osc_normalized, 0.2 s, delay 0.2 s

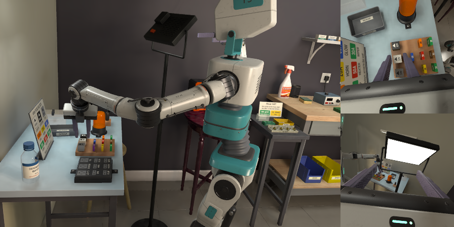R 294 -346 505, 58 81 -7, 81 -58 8, 128. L 594 371 71, 23 -37 -90, -84 -54 1, 38. Base. Camera -163 1311 597, 34 -89 -32, -92 -39 10

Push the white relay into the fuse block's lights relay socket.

[0.000, 0.000, 0.000, 0.000, 0.000, 0.000, -1.00, 0.000, 0.002, -0.042, 0.000, 0.000, 0.000, 0.41, 0.000, 0.000, 0.000]
